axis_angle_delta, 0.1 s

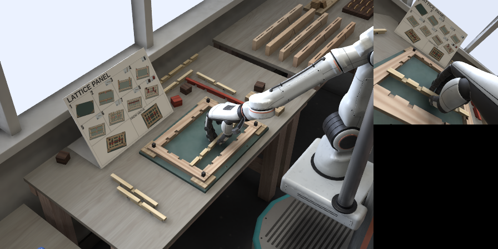R 447 248 35, 13 1 -99, 99 -3 13, 9, tips 21 49 176, 34 79 178, 9 81 178, -15 61 80, -31 59 72. Base. Camera -312 1368 1318, 47 -58 -67, -78 -63 0

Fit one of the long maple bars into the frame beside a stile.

position: -0.3 0.0 -0.2; gripper: 0.0; thumb: 0.2 1.4 -0.4; index: -0.2 -1.0 -0.3; middle: -0.1 -0.6 -0.3; ring: 0.0 0.0 -0.1; little: 0.1 0.0 0.0
base: 0.0 0.0 0.0
